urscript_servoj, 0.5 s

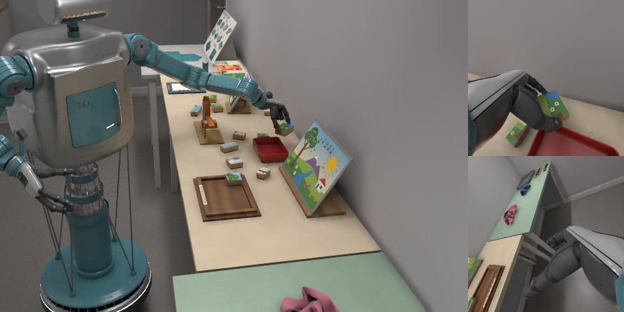R joints -21 25 28 142 55 -63 80, 385 -275 156, 44 82 -37, 71 -56 -41, 96, tips 15 -12 123, 21 106 124, 4 106 125. L joints 21 56 -8 89 14 -76 111, 520 607 94, 51 4 -86, 7 -100 -1, 41, tips 15 -9 125, 16 -85 126, 6 -45 63. Torso joints 298. Base. Camera 1398 -843 842, -54 70 -47, 78 63 3
servoj([-0.3730, 0.4282, 0.4864, 2.4732, 0.9646, -1.0949, 1.3885]) # right
rq_move(0) # right
set_thumb([0.015, -0.012, 0.123]) # right
set_index([0.021, 0.106, 0.124]) # right
set_middle([0.004, 0.106, 0.125]) # right
servoj([0.3708, 0.9742, -0.1323, 1.5609, 0.2428, -1.3322, 1.9394]) # left
rq_move(145) # left
set_thumb([0.015, -0.009, 0.125]) # left
set_index([0.016, -0.085, 0.126]) # left
set_middle([0.006, -0.045, 0.063]) # left
set_torso([0.298])
set_base([0.000, 0.000, 0.0000])

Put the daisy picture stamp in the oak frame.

servoj([0.3007, 1.0894, -0.1933, 1.6683, 0.6061, -0.9340, 1.4934]) # left
rq_move(186) # left
set_thumb([0.016, -0.025, 0.124]) # left
set_index([0.016, -0.070, 0.125]) # left
set_base([0.000, 0.000, 0.0001])
